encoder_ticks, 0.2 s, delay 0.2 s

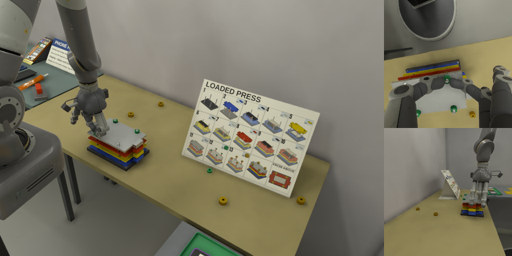R joints -4 34 10 130 -26 21 -43, 447 89 101, 0 -1 -100, 35 94 -1, 9, tips 0 -19 159, 30 108 170, 0 13 161, -30 95 176. Torso joints 856. Base. Camera -243 -576 794, 75 31 -58, 43 -90 7
2000,2435,2162,3522,1753,2288,1562,9,0,-19,159,30,108,170,0,13,161,-30,95,176,856,0,0,2048

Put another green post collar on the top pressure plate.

1997,2438,2160,3522,1752,2283,1565,0,0,-11,154,30,109,170,0,0,153,-30,95,176,856,0,0,2048
